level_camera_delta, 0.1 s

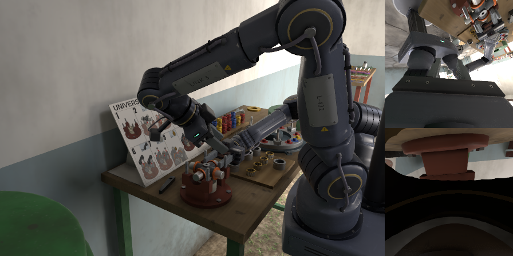R 72 428 873, -57 -1 -82, 82 1 -57, 44. L 71 280 682, 65 67 36, -17 -33 93, 39. Base. Camera 1375, 0 34 94, 100 -1 0

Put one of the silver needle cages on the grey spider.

R502500503500500500500 L500500500 B500500500
